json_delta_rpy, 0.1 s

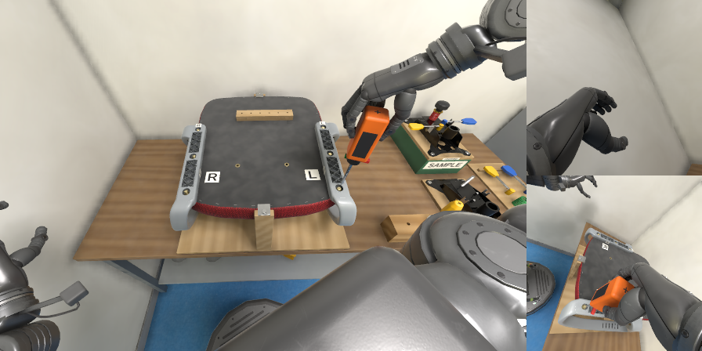R 241 -372 457, -1 0 -100, 74 68 -1, 36, tips 16 21 124, 24 72 126, 6 72 125, -10 43 56, -22 42 51. L 445 276 353, 95 -8 -29, -30 -23 -93, 60, tips 15 -9 124, 21 -84 125, 4 -84 125, -13 -85 121, -28 -87 109. Base. Head -29 50. Camera 58 -39 710, 56 -31 -77, -49 -87 0

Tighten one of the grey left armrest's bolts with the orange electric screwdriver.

{"right": {"grip": 0.22}}
